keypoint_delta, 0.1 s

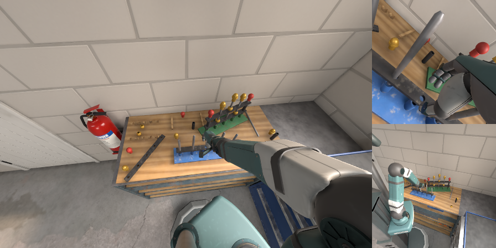R 113 629 312, -3 100 3, -12 -4 99, 43, tips 15 18 124, 24 76 125, 6 76 125. Base. Head 53 54. Camera 763, 0 81 58, 100 0 0

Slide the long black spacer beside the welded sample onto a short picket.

R500493500499500505500500496t500500500i500500500m500500500 B500500500
